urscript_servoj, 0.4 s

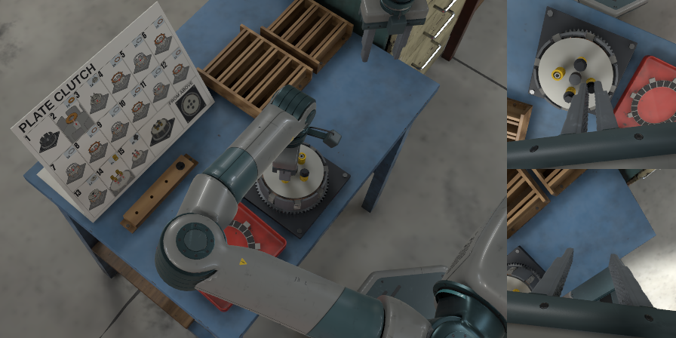R joints 125 51 -114 117 -70 84 -75, 515 -274 978, 0 0 -100, -70 -72 0, 60. L joints 104 24 -101 113 -80 81 -64, 521 56 891, 0 0 -100, -49 87 0, 11. Torso joints 592. Camera 191 574 2140, 28 -34 -90, -77 -63 0
servoj([2.1753, 0.8854, -1.9901, 2.0472, -1.2143, 1.4634, -1.3053]) # right
rq_move(135) # right
servoj([1.8198, 0.4235, -1.7581, 1.9659, -1.3933, 1.4097, -1.1181]) # left
rq_move(233) # left
set_torso([0.592])

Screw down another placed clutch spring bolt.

servoj([2.1737, 0.8859, -1.9910, 2.0484, -1.2163, 1.4619, -1.3047]) # right
servoj([1.7724, 0.4268, -1.7030, 1.9677, -1.4238, 1.4599, -2.0798]) # left
rq_move(238) # left
set_torso([0.593])
